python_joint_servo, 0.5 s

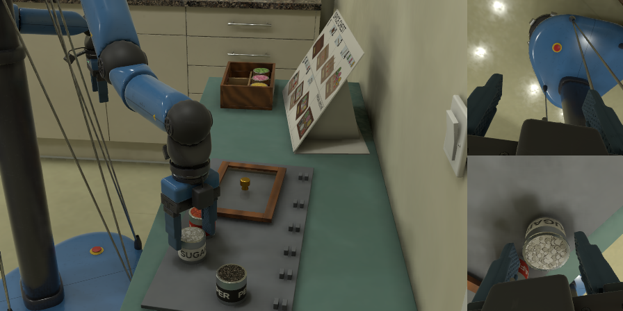R joints 85 32 64 0 -96 -11, 131 -757 910, 0 0 -100, -96 -28 0, 66. L joints 0 -44 124 0 -81 0, 165 215 827, 0 0 -100, 0 -100 0, 94. Torso joints 762. Base. Camera -162 -1616 1542, 35 81 -46, 92 -40 1
right.servo_j([1.476, 0.559, 1.116, -0.003, -1.675, -0.190])
right.gripper.move(0.066)
left.servo_j([0.001, -0.760, 2.172, 0.001, -1.412, -0.002])
left.gripper.move(0.094)
torso.move(0.762)
base.move(0.000, 0.000, 0.000)

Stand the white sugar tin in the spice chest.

right.servo_j([1.476, 0.557, 1.117, -0.003, -1.674, -0.190])
right.gripper.move(0.041)
